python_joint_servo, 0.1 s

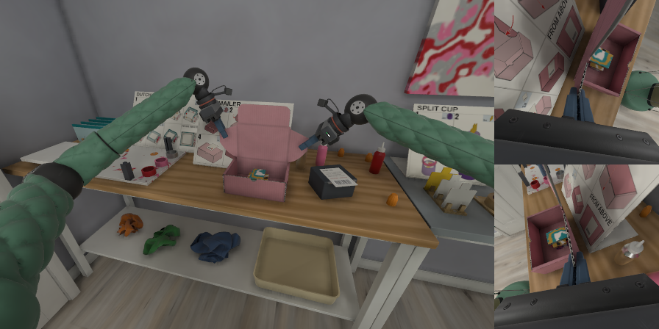R joints 87 37 -75 95 107 -60 -26, 857 -5 158, 13 71 -69, 98 -18 1, 2. L joints 78 47 -54 90 98 -97 -38, 859 289 176, 7 -42 -90, -99 -16 0, 2. Torso joints 481. Base. Camera 153 23 448, 85 21 -47, 24 -97 0
right.servo_j([1.519, 0.652, -1.310, 1.656, 1.867, -1.047, -0.455])
right.gripper.move(0.002)
left.servo_j([1.365, 0.827, -0.942, 1.567, 1.703, -1.696, -0.664])
left.gripper.move(0.002)
torso.move(0.481)
base.move(0.000, 0.000, 0.000)

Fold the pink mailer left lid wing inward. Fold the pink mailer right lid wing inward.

right.servo_j([1.571, 0.683, -1.387, 1.740, 1.740, -0.947, -0.208])
right.gripper.move(0.000)
left.servo_j([1.362, 0.858, -0.956, 1.631, 1.661, -1.635, -0.475])
left.gripper.move(0.000)
torso.move(0.483)
